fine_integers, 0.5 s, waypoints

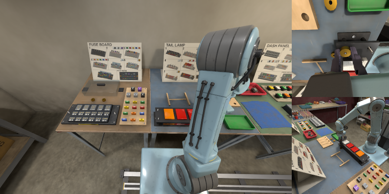R 374 -215 72, 0 1 -100, -98 -19 0, 23. Base. Camera 18 186 575, 66 1 -76, 2 -100 0
37436,-21453,7198,-24183,19943,68,2303,0,0,0

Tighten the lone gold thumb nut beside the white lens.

37117,-22655,7187,-10225,29629,75,1416,-1,-14,1
